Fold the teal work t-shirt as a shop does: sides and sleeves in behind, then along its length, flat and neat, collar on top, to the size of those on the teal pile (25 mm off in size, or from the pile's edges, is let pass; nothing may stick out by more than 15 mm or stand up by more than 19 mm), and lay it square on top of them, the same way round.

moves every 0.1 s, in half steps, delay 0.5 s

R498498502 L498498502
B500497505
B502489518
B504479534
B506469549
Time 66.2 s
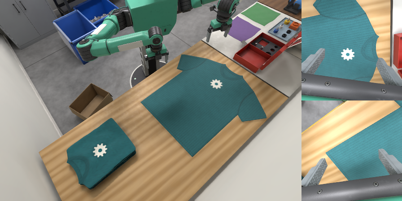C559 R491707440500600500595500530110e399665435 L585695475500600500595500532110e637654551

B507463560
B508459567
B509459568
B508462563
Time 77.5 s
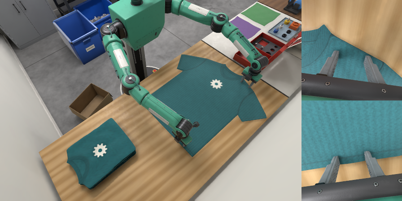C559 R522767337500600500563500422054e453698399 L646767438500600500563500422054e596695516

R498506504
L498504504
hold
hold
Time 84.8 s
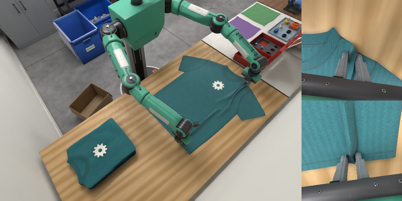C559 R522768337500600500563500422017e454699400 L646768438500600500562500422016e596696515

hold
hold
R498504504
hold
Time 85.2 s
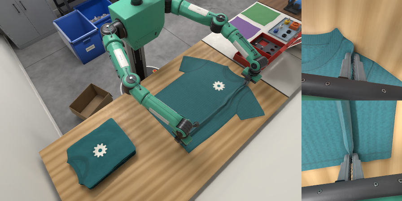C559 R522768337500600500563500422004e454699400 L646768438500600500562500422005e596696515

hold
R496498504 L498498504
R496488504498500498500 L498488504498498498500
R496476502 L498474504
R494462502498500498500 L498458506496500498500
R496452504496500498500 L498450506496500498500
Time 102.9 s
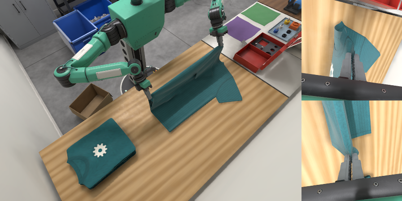C559 R477726391530588463555452432004e369680404 L603726493531587462555451432004e607676603

R476532527504500504500 L478532527502500502500
R478532527 L478534529504500502500
R478532527502500502500 L478534527504500502500
R476534529504500502500 L478532527
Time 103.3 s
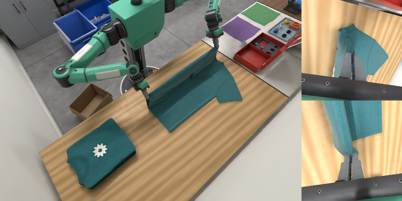C559 R473734397529589464556454431004e365683406 L598734498529589464556454431004e606679607

R476534529504500502500 L476532529502500502500
R476532529 L476532529504500502500e495504512
R476532527502500502500 L478534529504500502500e495502510
R476532527504500504500 L478532527504500502500
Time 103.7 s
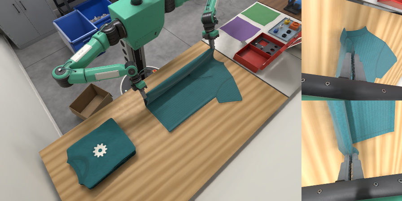C559 R469742402527590466557456430004e362685407 L594742504527590466557456430004e605682611

R476532529504500504500 L478532527504500504500
R476532529504500502500 L476532529504500504500
R476532529504500502500 L476532531504500502500
R479530525504500502500 L476532531504500502500
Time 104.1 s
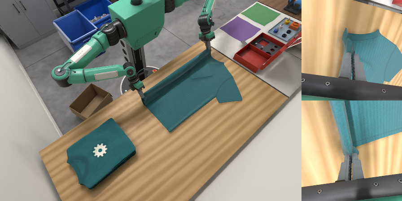C559 R464749408526591468557458429004e359688410 L589749509526591468557458429004e603684614

R487518515504500502500 L478528527504500504500
L487518515
hold
hold
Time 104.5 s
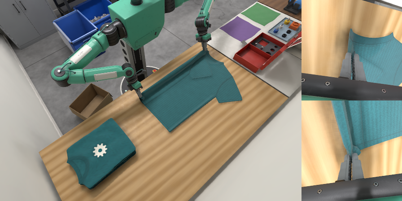C559 R459757414524592470558462428004e356690411 L584756515524592470558461428004e602686617

hold
hold
hold
hold
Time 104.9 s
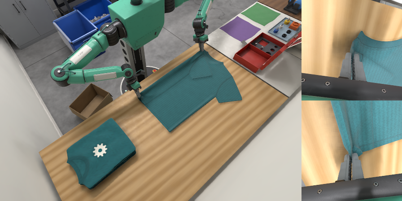C559 R457760416523593472559464428004e355691412 L581762519522593471559464428004e600688619

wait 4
R498502502502500502500e506494494 L498500504502500500500
R496504504 L496502506504500502500
R494506508504502504500 L496504506506500504500
R491510510508502506500 L494506506508500506500
R489512509510500509500 L494508508510500507500
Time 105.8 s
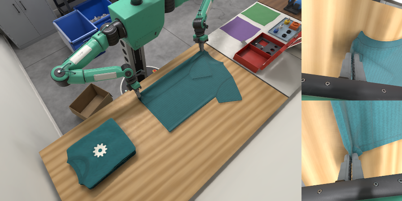C559 R457760416523593472559464428004e355691412 L581762519522593472559464427004e601688619

R489512511510500509500 L494510508512500507500
R489512511510500509500 L494508508510500507500
R491512510508500506500 L494508508508498506500
R493508510506500506500 L494506508508498504500
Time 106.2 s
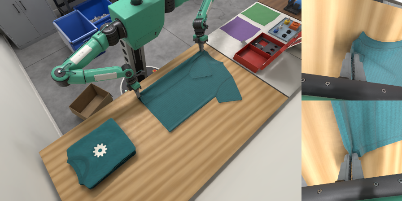C559 R456761417521594474559467426004e356690412 L580762520520595474559467426004e601688619

R494506508504500504500 L496504506506500502500
hold
R498500502502500500500
hold
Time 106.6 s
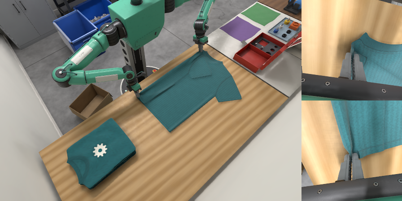C559 R455764419515597481561476424004e357691411 L579765521515597481561476425004e602687616

hold
hold
hold
L500498500
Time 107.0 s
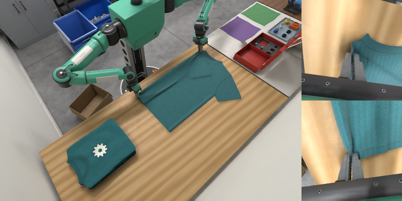C559 R454766420513598483561479424004e358691410 L579766522514598484562479424004e603687614

L500500500
hold
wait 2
R496500504500500502516 L498498504502500502516
R494498506502500502532 L496496506502500502532
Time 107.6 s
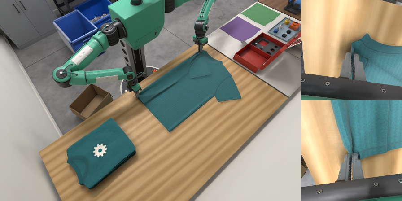C559 R454765420513598484561479424004e358691410 L579766522514598484562479424004e603687614

R494496508504500504500 L494496508504500504500
R492494508506500504540 L491494510506500504514
R491494510506500504540 L493492510506500504500
R491492510506500504527 L491492510506500504500
R494488508506500504500 L494488508506500504500
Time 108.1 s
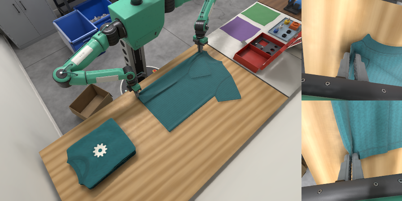C559 R454766420513598484562479424004e358691410 L579766522513598485562480424021e603687614

R496480506504500504500 L494482506
R498468504504500504500 L496468504504500504500
R498458502506500504500 L498456504506500504500
R500444498506500504500 L502444500506500504500
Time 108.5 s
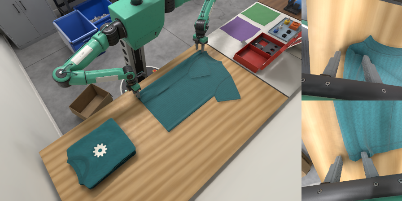C559 R452765422510599488562484423044e358690410 L577764524510599488562485423046e603687614

R506436492504500504500 L506436494506500504500
R511436487504500504500e515476491 L511436487e505474484
R513442483 L513442483504500502500
R513456483502500502500 L513456483
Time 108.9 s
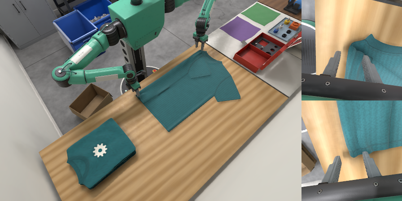C559 R451759423507599491563489423046e358689410 L576759525507599492563489423046e603686615

R511472487 L511470487
R506486492
L500494500
L498498502
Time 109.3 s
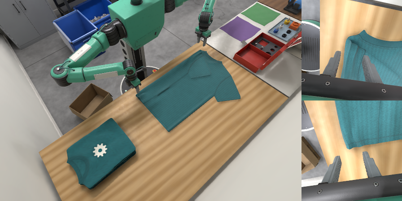C559 R453746421504600495563494422046e359686409 L578746523504600495563493423046e603682614

R498498502
B500500499
B500500489
B500500474
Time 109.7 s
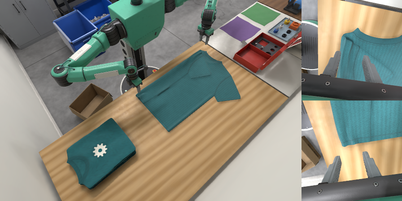C559 R455741418503600496563495422046e362683408 L580741520504600496563495422046e604680611

L498498500 B500500463
B500500465
B500500478
hold
hold
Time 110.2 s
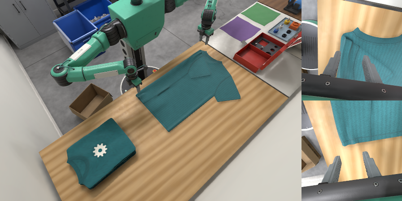C559 R454741418503600495562495422046e360683409 L580741519504600496562495422046e605680609

hold
hold
R500498500 L498498498500500500494
R508498492 L503498488
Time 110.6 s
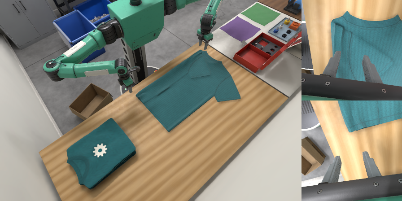C559 R442741419503600495554495416046e348683418 L577741507504600496555495416046e610680595

R519500483 L511498477
R532500470500498500500 L518500459500498500500
R542500460 L523500443
R551500453502496500500 L528500432502498502500
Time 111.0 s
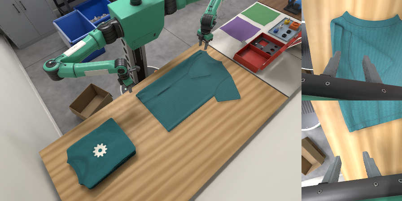C559 R442741419502600495554495416046e348683418 L577741507503600496555495416046e610680595

R557500447502496502500 L532498424502496502500e511478422
R557500445500496502500 L535498420
R555502447500496500500e562494470 L535498422500496500500
R555502449e558490473 L532500424500496500500
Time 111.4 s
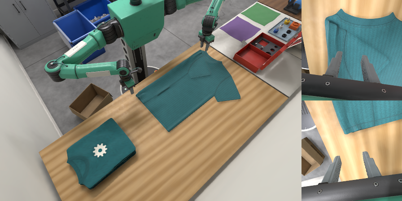C559 R446741415502600495555495417046e352683415 L580741502503600496555495417040e612678590

R553502449500498500500 L532500424500496500500
R551504449500496500500 L534500424
R551506451500496500500 L534500426500498502500
R549506453500496500500 L534500428500496502500e492496429
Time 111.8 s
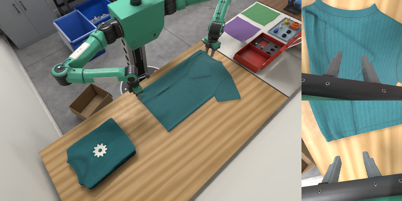C559 R458741404501600497557497418046e364682407 L587741485502600497557497418040e614674574

R549504455500496500500 L534502428500496500500e490498429
R547504457 L534502428500496500500e488504429
R545506457500498500500 L534502430e484502425
R543508456500496500500 L534502432500496500500
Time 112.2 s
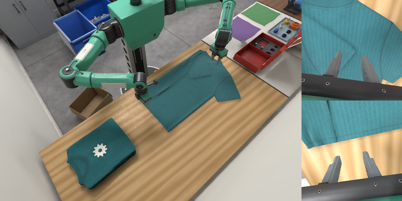C559 R470742392501600498559498419046e377681402 L594742468502600499559498419040e614673559

R542508458500496500500 L534502432
R540510458500498500500 L534508432500498500500
R540512460 L534512432
R538520462 L534522434
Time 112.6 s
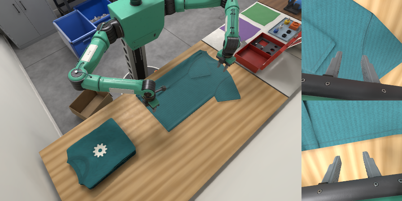C559 R481744382501600499561499421046e389682399 L602743452500600499561499421040e612673544

R536528464 L536532436e464528422
R536534464 L536542436e457534415
R534536466 L534546438
R528536470 L529546444
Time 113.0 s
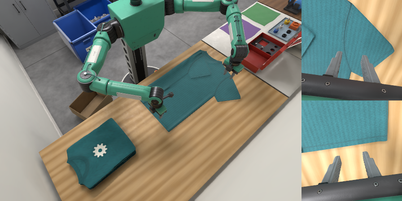C559 R490746372500600500563500422046e400683397 L610744437500600500563500422040e608675529

R523530475 L527540453
R517524483498500500500 L520530467
R513514489 L513518479
R504506496 L505508490
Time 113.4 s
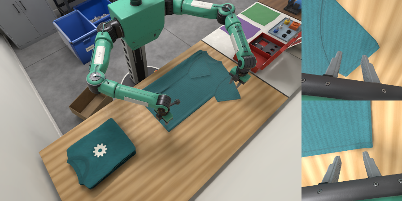C559 R499752364500600501563500422046e411687396 L618751422500600500563501422040e601680513

L500502500
hold
hold
hold
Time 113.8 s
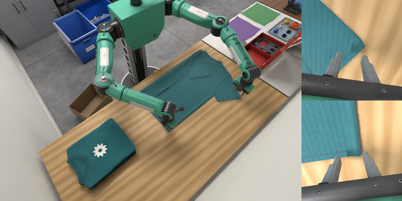C559 R504760358500600500563500422046e420691396 L624760412500600500563501422040e590690498

hold
L496496506
hold
hold
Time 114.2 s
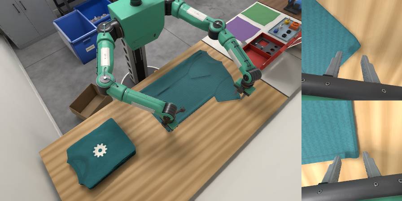C559 R505761357500600500563500422046e421691397 L625761410500600500563500422040e587692495

hold
R500500502500500500493 L498500504
R500502502 L500504506
R498506502 L502508508500500502500
R498510502502500502500 L504510508502500502500
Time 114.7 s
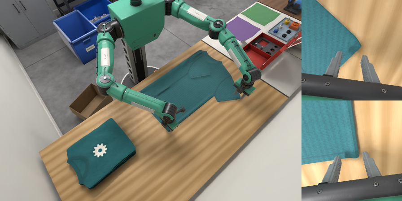C559 R505761357500600500563500422046e421691397 L625761410500600500563500422040e588691495

R498512502 L506512508
R498514502e516504501 L506512508502500502500
R498512500500500502500 L506512508
R500508500 L502512508
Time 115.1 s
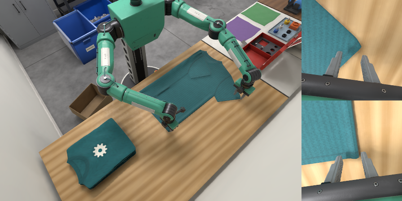C559 R505762357500600500563500422039e421692397 L625762411500600500563500422040e588692495

R498506502502500500500 L503508510
R498504504 L502504508
L498500506500500500500
R500500502
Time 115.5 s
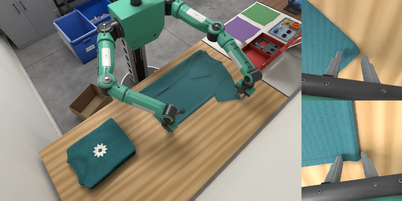C559 R505765357499600501563502422039e422692397 L627765411498600502563502422040e585695493

hold
hold
hold
hold
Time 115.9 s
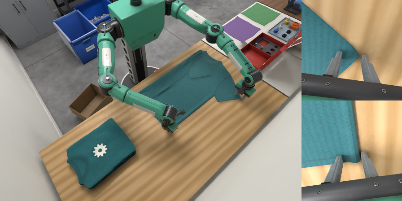C559 R504767357498600502563503422039e423693397 L628767412498600502563502422040e584697492

L496496508
hold
L496496508
hold
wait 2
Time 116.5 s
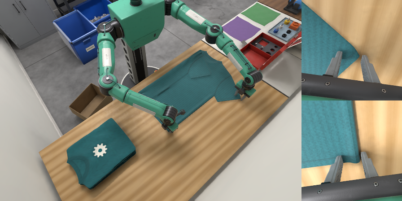C559 R505767357498600502563503422039e423693397 L628767412498600502563503422040e583697491

L496498506
R498502502 L496500506
R498504502 L496504506
R500504502 L496504506
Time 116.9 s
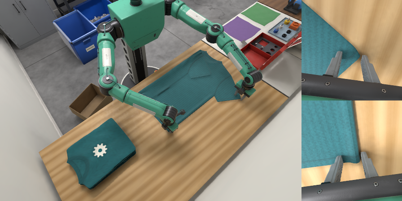C559 R505767357498600502563503422039e423693397 L628767412498600502563503422040e584696492

R500504502 L496504506
R498506504 L496504506
L496506506
L496506506
hold
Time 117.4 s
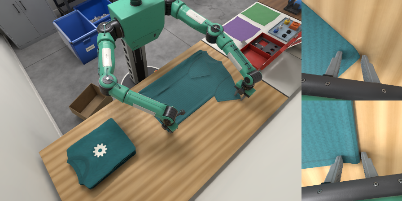C559 R504767357499600502563503422039e423694397 L628768412498600502563503422040e584697492

hold
hold
hold
R498506504500500500495 L496506506500500500492
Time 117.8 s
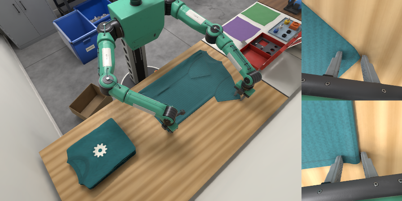C559 R505768357499600502563503422038e423694397 L628768412498600502563502422040e584698492

R496506506 L494504508
R496506506500500500494 L493504510500500500495
R496504506 L493506510
R496506506500500500492 L493506510500500500494
R494506508 L493504512
R494504508500500500496 L495504510500500500496
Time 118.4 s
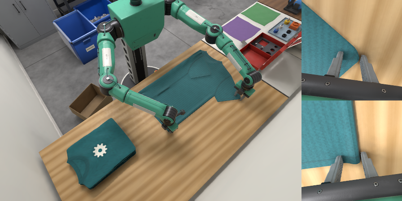C559 R504768357498600502563503422034e423694397 L628768412498600502563503422032e583698492

R494504508 L495504510
R494506506500500500495 L493504510500500500493
R494504508 L493504510
R494504508500500500494 L495506510498500500495
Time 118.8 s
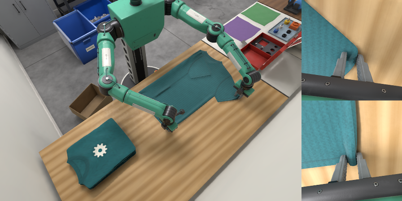C559 R504767358498600502563503422020e422694397 L627768413498600502563503422021e586697494

R492506508500500500494 L493504510500500500495
L493504510
R496504506
R496504504
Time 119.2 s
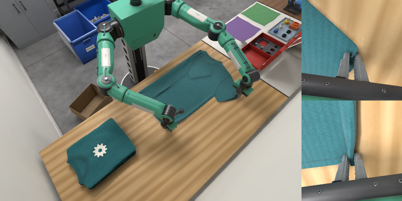C559 R503767359498600502563503422011e421694397 L626768415498600502563503422010e589696497

hold
hold
hold
R496502502 L498496506498498498500
